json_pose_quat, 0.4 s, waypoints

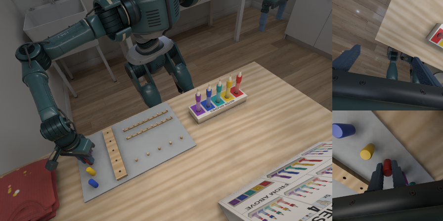R 346 -596 37, 0 -1 -100, -71 -70 1, 18. L 463 278 244, 0 0 -100, 0 -100 0, 110. Base. Camera 829 -492 640, -57 32 -75, 62 77 -14
{"right": {"position": [0.346, -0.596, 0.037], "rotation": [0.004, 0.923, -0.385, 0.002], "gripper": 0.018}, "left": {"position": [0.463, 0.278, 0.244], "rotation": [0.000, 1.000, 0.000, 0.000], "gripper": 0.110}, "base": [0.000, 0.000, 0.000]}

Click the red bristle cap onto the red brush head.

{"right": {"position": [0.354, -0.562, 0.090], "rotation": [0.004, 0.923, -0.386, 0.003], "gripper": 0.010}, "left": {"position": [0.462, 0.278, 0.244], "rotation": [0.000, 1.000, 0.000, 0.001]}}
